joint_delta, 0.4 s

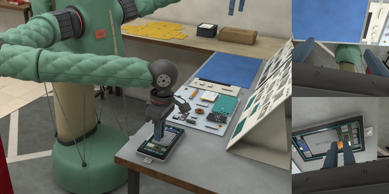R joints 101 62 -101 99 -85 87 27, 788 -435 54, 0 0 -100, 16 -99 0, 13. L joints 119 56 -95 106 -69 104 -128, 694 314 317, 0 0 -100, 0 -100 0, 110. Torso joints 489. Camera 1211 -1103 600, -52 72 -46, 80 60 3

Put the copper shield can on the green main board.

R484505497489487485484498
